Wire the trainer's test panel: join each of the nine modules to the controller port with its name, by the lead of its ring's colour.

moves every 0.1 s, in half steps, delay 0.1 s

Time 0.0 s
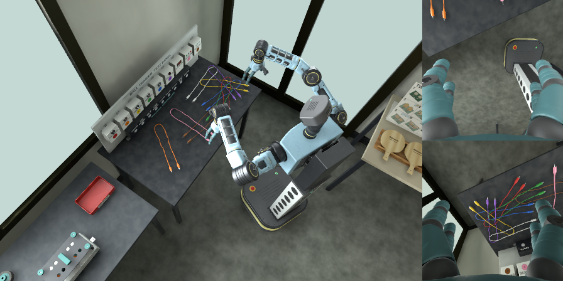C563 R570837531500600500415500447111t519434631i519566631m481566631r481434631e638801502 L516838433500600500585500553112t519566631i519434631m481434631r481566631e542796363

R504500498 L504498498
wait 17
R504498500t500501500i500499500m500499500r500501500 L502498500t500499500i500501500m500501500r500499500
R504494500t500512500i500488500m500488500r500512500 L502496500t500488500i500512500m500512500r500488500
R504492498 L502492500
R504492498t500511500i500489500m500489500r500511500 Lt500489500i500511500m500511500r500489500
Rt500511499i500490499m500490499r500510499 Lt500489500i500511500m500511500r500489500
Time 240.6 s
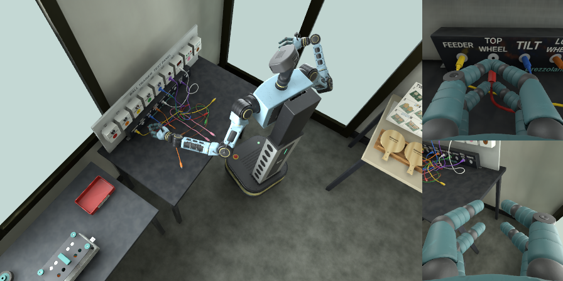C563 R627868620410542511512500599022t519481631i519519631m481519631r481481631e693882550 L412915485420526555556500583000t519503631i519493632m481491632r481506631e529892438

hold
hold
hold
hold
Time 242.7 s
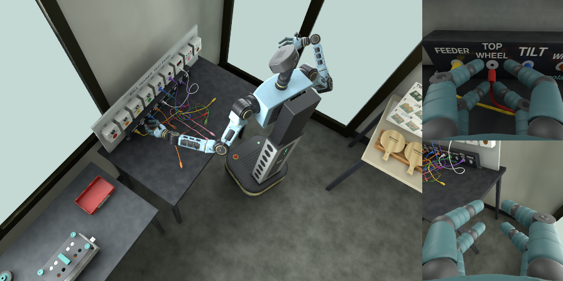C563 R627868620410542511512500599022t519481631i519519631m481519631r481481631e693882550 L406915490419524554556500583025t519522631i519481631m481490632r481507631e524892442

L492500505
L492498505
L492498505
L492498505
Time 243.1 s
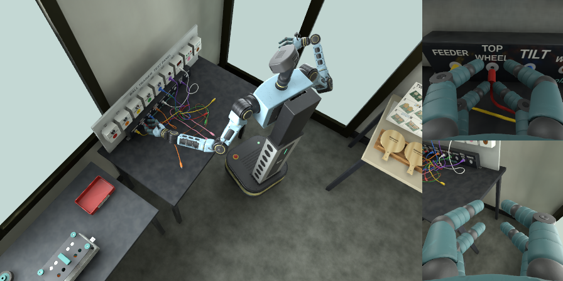C563 R627868620410542511512500599022t519481631i519519631m481519631r481481631e693882550 L404915491419525553555500583025t519522631i519481631m481490632r481507631e523892443

hold
hold
L496500502
hold
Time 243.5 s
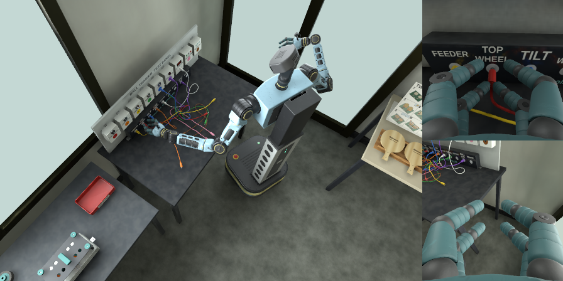C563 R627868620410542511512500599022t519481631i519519631m481519631r481481631e693882550 L404915491419525553555500584025t519522631i519481631m481490632r481507631e522892444

hold
hold
L494498506
L489498509
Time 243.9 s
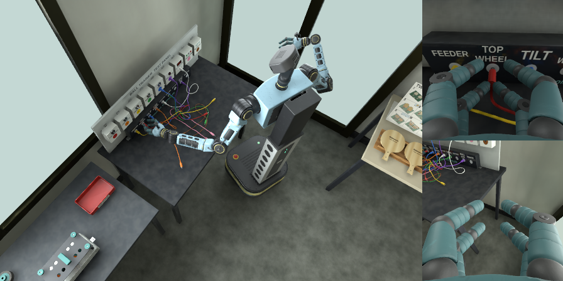C563 R627868620410542511512500599022t519481631i519519631m481519631r481481631e693882550 L404916491419525553555500584025t519522631i519481631m481490632r481507631e522892444

L487498511
L485500513
L481500513
L479502515
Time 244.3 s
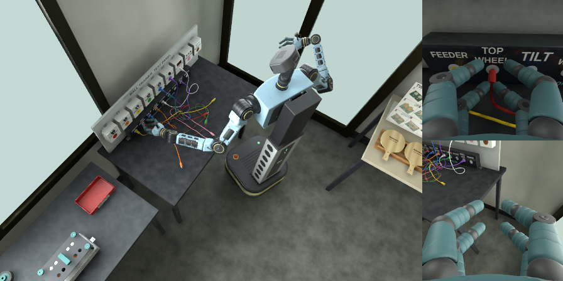C563 R627868620410542511512500599022t519481631i519519631m481519631r481481631e693882550 L403916492419525553555500584025t519522631i519481631m481490632r481507631e521892444

L477500516
L477502518
L481500515
L483500513
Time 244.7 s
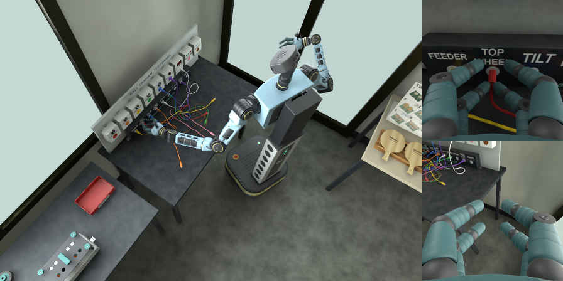C563 R628868620410542511511500599022t519481631i519519631m481519631r481481631e693882550 L402916492419525553555500584025t519522631i519481631m481490632r481507631e519891445

L496498506i500497499
L506496496
L508494497i500497500
hold
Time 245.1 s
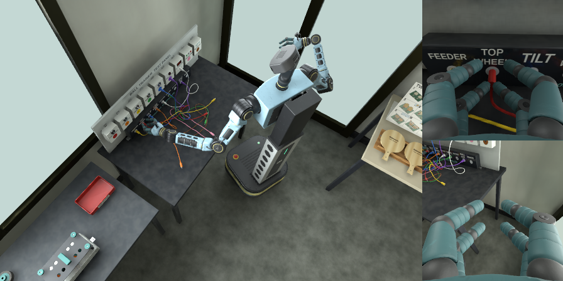C563 R627868620410542511512500599022t519481631i519519631m481519631r481481631e693882550 L402916492419525553555500584028t519522631i519478631m481490632r481507631e519891445

L506496498m500513495
hold
hold
hold
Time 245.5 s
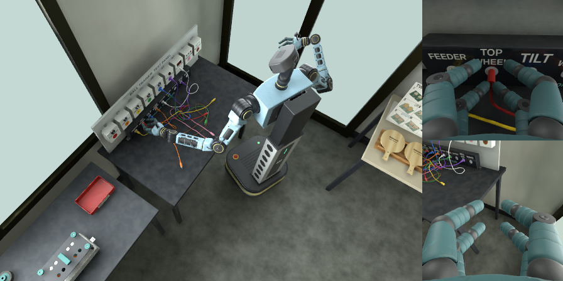C563 R627868620410542511512500599022t519481631i519519631m481519631r481481631e693882550 L403915492419525553555500583029t519522631i519477631m481489632r481507631e521892445

hold
hold
L504496496
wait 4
Lt500497500i500504500m500491498r500515500
L504498496m500489498r500517500
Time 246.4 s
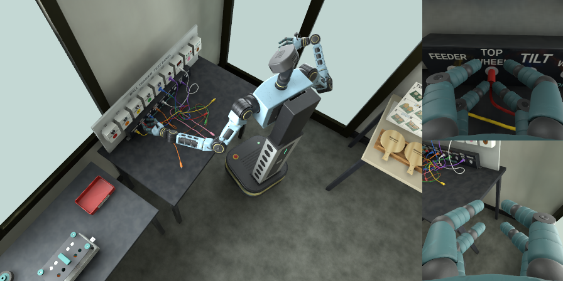C563 R627868620410542511512500599022t519481631i519519631m481519631r481481631e693882550 L403915492419524553555500584029t519522631i519477631m481489633r481507631e521892444

L515490489i500503500m500488497r500518499
L529476480m500495500r500507500
L554464466500504500500m500500501r500499500
L581454451500510500500m500502501
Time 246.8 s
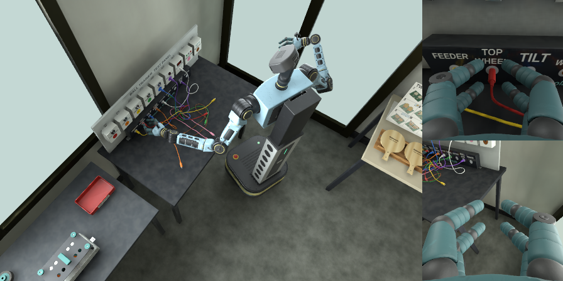C563 R627868620410542510512500599022t519481631i519519631m481519631r481481631e693882550 L404914491419525553555500584023t519519631i519481631m481479630r481523631e523892443

L604456441500520500500
L620462438500530500500
L628472439500540500500m500501500
L632480441500548500500
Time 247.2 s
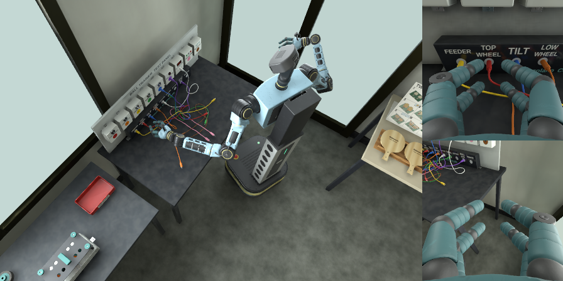C563 R627868620410542510512500599022t519481631i519519631m481519631r481481631e693882550 L418908483423525559561500579022t519519631i519481631m481480631r481520631e535890432

L632486449500552500500
L629490461500554500500
L626494480500554500500
L618494502500556500500
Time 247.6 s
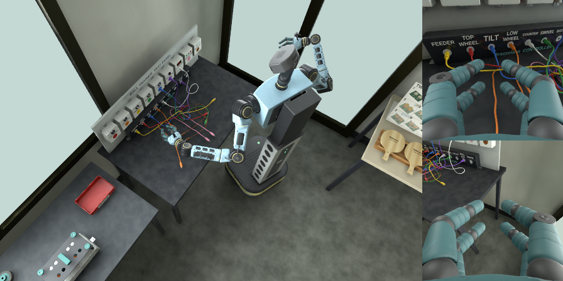C563 R627868620410542511512500599022t519481631i519519631m481519631r481481631e693882550 L438906475440527576579500562022t519519631i519481631m481481631r481519631e547888427

L608498527500556500500
L595498551500556500500
L583498570500556500500
L575498581500556500500e473492490
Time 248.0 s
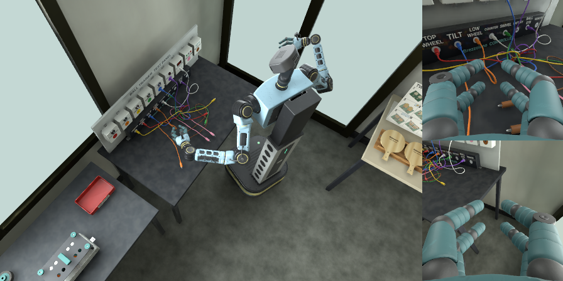C563 R627868620410542511512500599022t519481631i519519631m481519631r481481631e693882550 L456905478464527589593500538022t519519631i519481631m481481631r481519631e552886424

L568500587500556500500
L566500589498554500500
L564500591498554500500
L564500593498554500500
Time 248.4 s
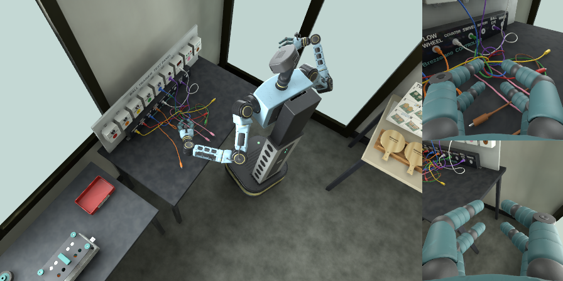C563 R627868620410542511512500599022t519481631i519519631m481519631r481481631e693882550 L468905491490528596599500510022t519519631i519481631m481481631r481519631e548885423

L564498595498554500500
L566500597498554500500
L567498601498554500500
L569500603498554500500
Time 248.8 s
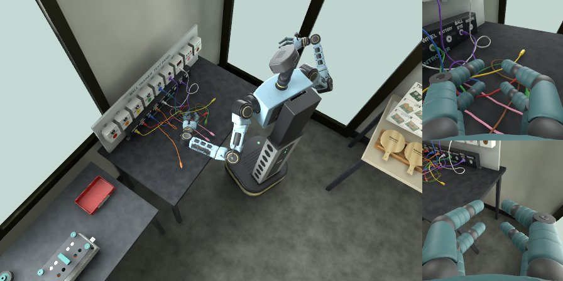C563 R627868620410542511512500599022t519481631i519519631m481519631r481481631e693882550 L478905505517529594598500482022t519519631i519481631m481481631r481519631e539885425

L575500607498554500500
L578502614498552500500
L580506616500550502500
L580514614500546502500
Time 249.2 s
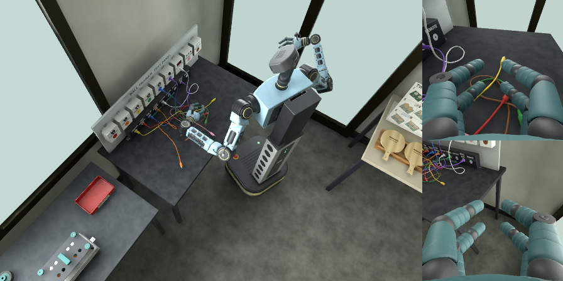C563 R627868620410542511512500599022t519481631i519519631m481519631r481481631e693882550 L490906522543530585589499455022t519519631i519481631m481481631r481519631e528887430

L573526601500538502500
L561540580500528502500
L542540555500518502500
L526528530
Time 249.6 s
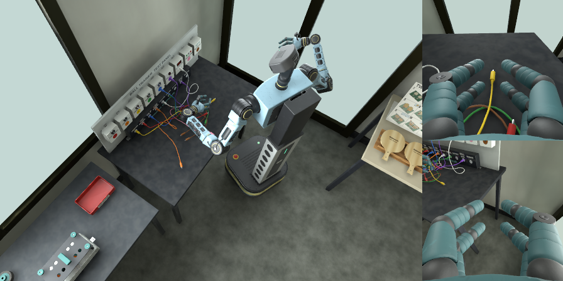C563 R627868621410542511512500599022t519481631i519519631m481519631r481481631e693882550 L502909538560530574578500437022t519519631i519481631m481481631r481519631e520890441

L511514513500504500500
hold
hold
hold
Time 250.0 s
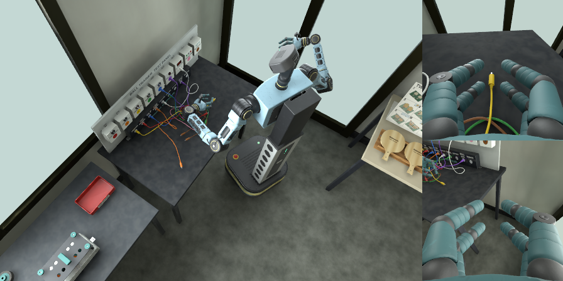C563 R627868620410542511512500599022t519481631i519519631m481519631r481481631e693882550 L505913542563530571575500434022t519519631i519481631m481481631r481519631e519891444

hold
hold
hold
L498500500
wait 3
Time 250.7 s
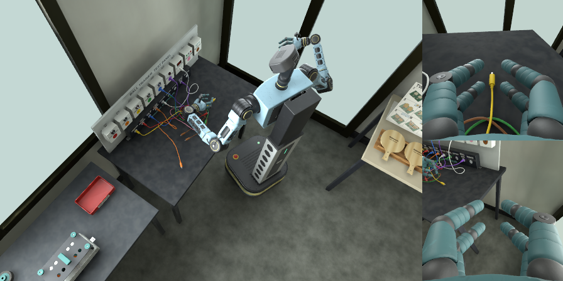C563 R627868620410542511512500599022t519481631i519519631m481519631r481481631e693882550 L504913542563530571575500434022t519519631i519481631m481481631r481519631e519891445

hold
L508514505t500498500i500504499m500504499r500496499
L513528513500502500500t500491497i500515495m500515495r500485495
L519542519t500497499i500507498m500507498r500494498
L520548523498502502500t500489496i500517493m500517493r500484493
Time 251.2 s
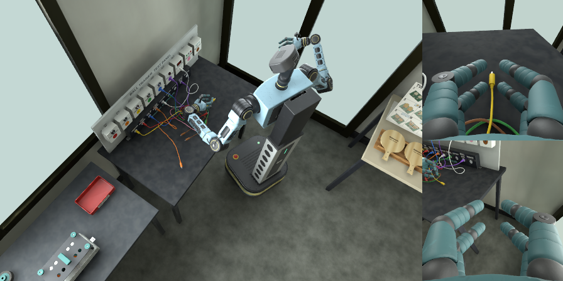C563 R627868620410542511512500599022t519481631i519519631m481519631r481481631e693882550 L505915543564530571575500433010t519514629i519488629m481488629r481512629e519891445

L519546521t500503502i500494503m500493503r500506503
L517540517i500492503
L513534513
L511528509500500500500m500495501
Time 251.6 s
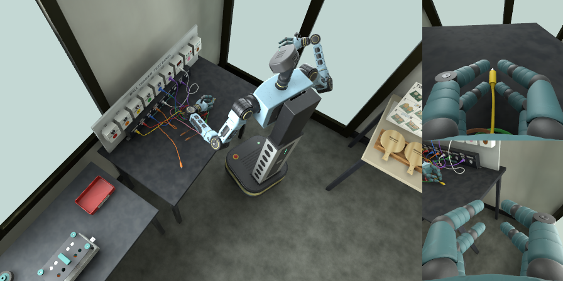C563 R627868621410542511512500599022t519481631i519519631m481519631r481481631e693882550 L508922547564531570574500433012t519515631i519487630m481486630r481514630e520893449

hold
Lr500501500
hold
hold
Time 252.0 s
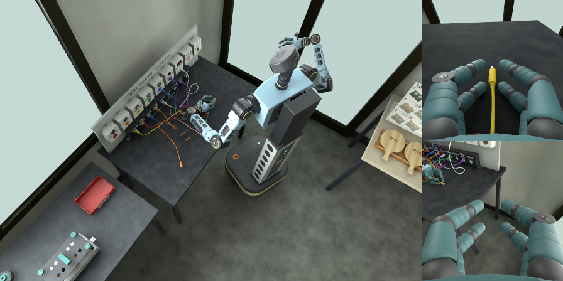C563 R627868620410542511512500599022t519481631i519519631m481519631r481481631e693882550 L509925547564531570574500433016t519516631i519484631m481484631r481516631e521894450

Lt500495500i500504500m500504500r500495500
hold
Lt500495500i500504500
Lt500495500i500504500m500505500r500494500
Lt500495500i500504500m500505500r500494499
